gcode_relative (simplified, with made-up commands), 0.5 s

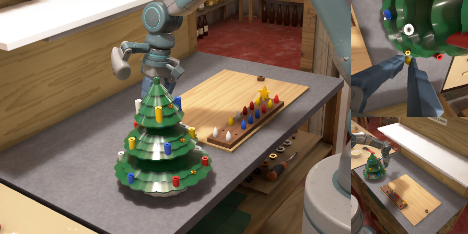R 513 267 132, 2 24 -97, 5 97 24, 13. Camera -447 891 690, 72 -53 -45, -61 -79 -6

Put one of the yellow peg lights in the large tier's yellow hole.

G91 G1 X0.0 Y10.9 Z-15.3 A0.1 B0.1 C2.0 S8.9
